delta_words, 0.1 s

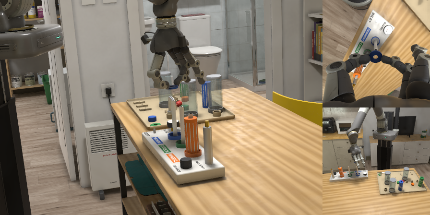R 8 339 1570, 2 100 2, 70 -3 71, 27, tips 0 -28 158, 30 101 173, 0 23 161, -30 101 173. Base. Camera 534, -2 25 97, 100 7 0

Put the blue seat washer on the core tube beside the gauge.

R down 4 away 1 close 14t500503498i500501500m500495498r500500500 B500500500
